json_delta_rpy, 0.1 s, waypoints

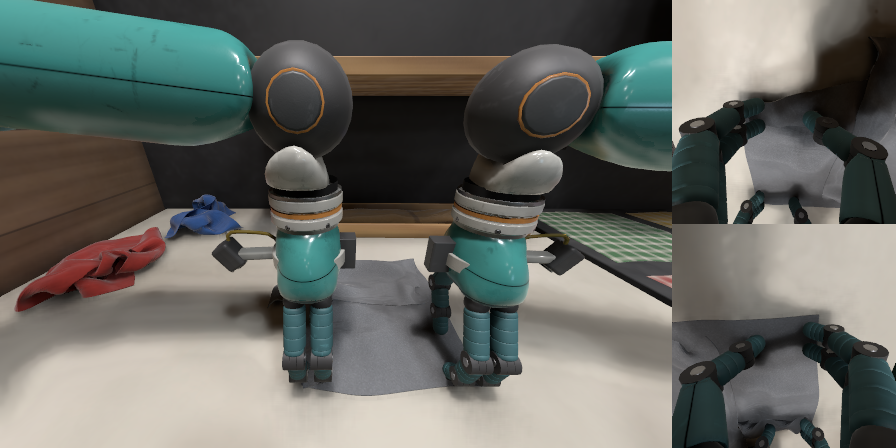R 371 -130 17, -2 0 -100, -100 0 2, 37, tips 0 -27 145, 12 26 146, -12 26 147. L 374 24 19, -2 0 -100, 100 1 -2, 37, tips 0 28 146, 12 -27 147, -12 -26 146. Base. Head 0 25. Camera 200 0 246, 91 0 -42, 0 -100 0

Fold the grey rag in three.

{"right": {"position": {"x": -0.1, "y": -0.1, "z": -2.5}, "rotation": {"roll": -0.5, "pitch": 0.1, "yaw": -0.6}, "thumb": {"thumb_x": 0.0, "thumb_y": -0.3, "thumb_z": 0.1}, "index": {"index_x": 0.0, "index_y": 0.2, "index_z": 0.1}, "middle": {"middle_x": 0.0, "middle_y": -0.1, "middle_z": 0.2}}, "left": {"position": {"x": -0.1, "y": -0.2, "z": -0.4}, "rotation": {"roll": -0.1, "pitch": 0.0, "yaw": 0.1}, "grip": 0.30, "thumb": {"thumb_x": 0.0, "thumb_y": 0.3, "thumb_z": 0.1}, "index": {"index_x": 0.0, "index_y": 1.0, "index_z": -0.4}, "middle": {"middle_x": 0.0, "middle_y": 0.2, "middle_z": -0.3}}, "base": {"forward": 0.1, "left": -0.2, "turn_left": 0.0}, "head": {"pan": -0.1, "tilt": 0.5}}
